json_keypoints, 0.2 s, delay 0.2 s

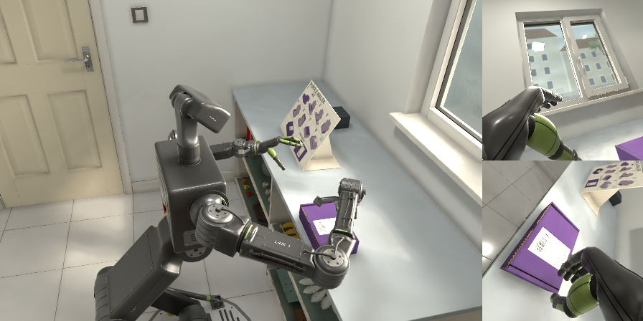R 525 -131 897, 17 -26 -95, 26 94 -21, 31, tips 15 24 124, 21 70 126, 4 70 125, -12 71 122, -28 73 109. L 479 251 951, 65 -63 -43, -54 1 -84, 96, tips 15 12 123, 22 -106 124, 4 -106 126, -12 -107 122, -28 -101 104. Base. Camera -153 -1044 1905, 25 79 -56, 95 -30 1
{"right": {"points": [503.7, -99.0, 1010.4, 518.0, -154.5, 902.0, 531.1, -106.7, 891.1], "thumb": [15.1, 23.9, 123.9], "index": [20.7, 69.7, 125.5], "middle": [4.1, 69.7, 124.8], "ring": [-12.0, 70.6, 121.7], "little": [-27.5, 72.8, 109.3]}, "left": {"points": [400.5, 326.4, 1001.9, 447.6, 251.8, 902.0, 510.3, 250.8, 999.7], "thumb": [14.5, 11.9, 123.1], "index": [21.5, -105.9, 124.2], "middle": [3.9, -106.3, 125.6], "ring": [-12.4, -107.4, 121.9], "little": [-27.5, -101.0, 104.0]}, "base": [0.0, 0.0, 0.000]}

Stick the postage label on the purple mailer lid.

{"right": {"points": [511.9, -89.0, 1004.1, 526.1, -144.5, 895.7, 539.3, -96.5, 884.8], "thumb": [15.2, 23.8, 123.9], "index": [20.8, 69.6, 125.5], "little": [-27.5, 72.7, 109.3]}, "left": {"points": [400.6, 324.8, 1001.9, 447.7, 250.1, 902.0, 510.3, 249.2, 999.7], "thumb": [14.6, 12.0, 123.3], "index": [21.5, -105.8, 124.3], "middle": [3.9, -106.5, 125.5], "ring": [-12.4, -107.3, 121.9], "little": [-28.4, -104.2, 102.0]}, "base": [0.0, -0.2, 0.000]}
